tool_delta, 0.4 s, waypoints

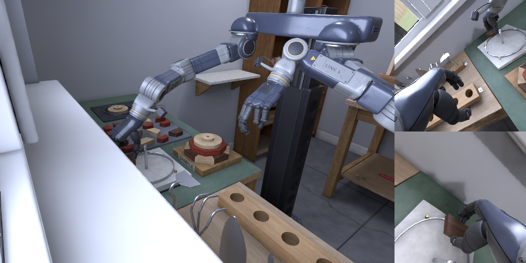R -213 437 721, 0 100 0, -80 1 -60, 34, tips 16 22 124, 24 71 125, 7 71 125, -10 43 56, -22 42 51. L 179 300 693, 0 100 0, 81 0 59, 52, tips 15 -14 124, 24 -80 125, 7 -80 125, -10 -40 66, -22 -39 60. Base. Camera 533, 2 42 91, 100 -4 0

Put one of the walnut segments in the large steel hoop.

R500499515500500500485t504537486i498480494m499482493r500500500l500500500 L500500500500500500499t500500500i500500500m500500500r500499500l500500501 B500500500
